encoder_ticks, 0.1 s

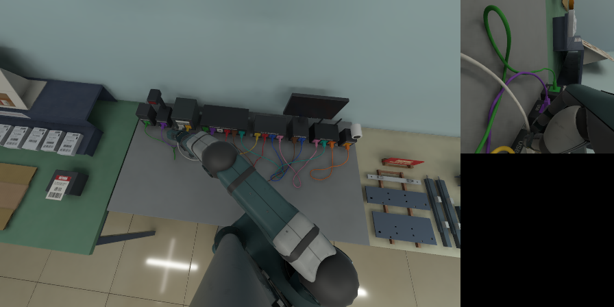R joints -90 82 64 -21 -58, 81 748 44, 51 48 -72, -68 74 1, 0, tips 16 39 124, 17 54 126, 6 44 63. Torso joints 778. Base. Head 48 69. Camera -23 214 903, 24 27 -93, 74 -67 0
1025,2975,2776,1809,1389,0,16,39,124,17,54,126,6,44,63,778,0,0,2048,2592,2830

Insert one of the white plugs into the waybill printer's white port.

1030,2984,2756,1821,1386,0,17,60,116,20,34,116,6,45,63,778,0,0,2048,2592,2830
